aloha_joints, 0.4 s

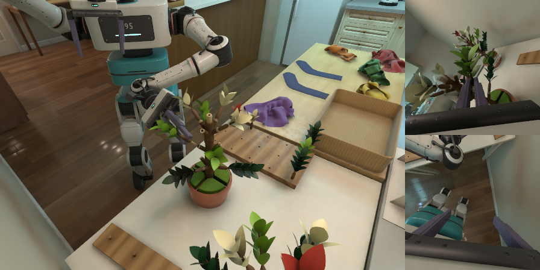R joints 129 20 -88 105 -45 104 -113, 285 -75 428, -9 -17 -98, 36 -92 12, 128. L joints 84 21 -107 101 11 -109 67, 616 196 272, 82 54 -21, 25 -66 -71, 11. Torso joints 372. Base. Camera 1103 203 694, -76 7 -65, 11 99 -2
[1.474, 0.374, -1.869, 1.759, 0.196, -1.903, 1.168, 0.08, 2.257, 0.352, -1.536, 1.839, -0.790, 1.821, -1.964, 1.00, 0.372, 0.000, 0.000, 0.000]

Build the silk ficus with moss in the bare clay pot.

[1.465, 0.390, -1.877, 1.763, 0.185, -1.894, 1.175, 0.00, 2.257, 0.352, -1.536, 1.839, -0.790, 1.821, -1.964, 1.00, 0.372, 0.000, 0.000, 0.000]
